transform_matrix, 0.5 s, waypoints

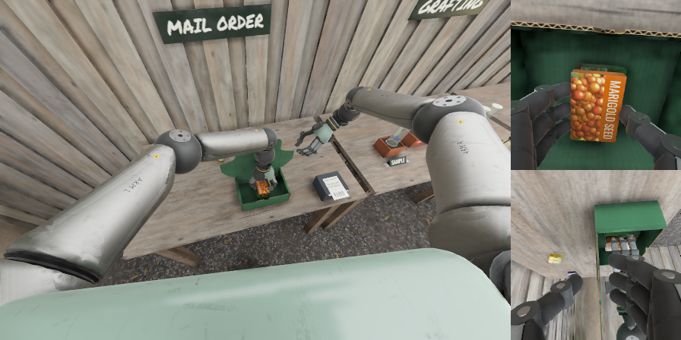R 631 -268 204, -10 71 -70, -99 -15 -1, 28, tips 0 -24 145, 23 22 147, 0 22 147, -23 22 147. L 534 -86 65, 1 0 -100, -14 99 0, 50, tips 0 34 145, 23 -34 147, 0 -34 147, -23 -34 146. Base. Head -6 55. Camera 129 -11 780, 57 -6 -82, -10 -99 0
right matrix: 0.114 -0.989 -0.098 0.631 -0.693 -0.150 0.705 -0.268 -0.712 -0.013 -0.702 0.204; gripper: 0.028; thumb: 0.000 -0.024 0.145; index: 0.023 0.022 0.147; middle: 0.000 0.022 0.147; ring: -0.023 0.022 0.147
left matrix: -0.991 -0.137 0.006 0.534 -0.137 0.991 0.003 -0.086 -0.006 0.003 -1.000 0.065; gripper: 0.050; thumb: 0.000 0.034 0.145; index: 0.023 -0.034 0.147; middle: 0.000 -0.034 0.147; ring: -0.023 -0.034 0.146
base: 0.000 0.000 0.000
head: -0.104 0.957

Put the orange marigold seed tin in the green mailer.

right matrix: 0.114 -0.989 -0.098 0.631 -0.694 -0.150 0.704 -0.268 -0.711 -0.012 -0.703 0.205
left matrix: -0.990 -0.137 0.011 0.534 -0.137 0.991 0.001 -0.085 -0.011 -0.001 -1.000 0.051; gripper: 0.052; thumb: 0.000 0.035 0.145; index: 0.023 -0.035 0.147; middle: 0.000 -0.035 0.147; ring: -0.023 -0.035 0.146
base: -0.001 0.000 0.000
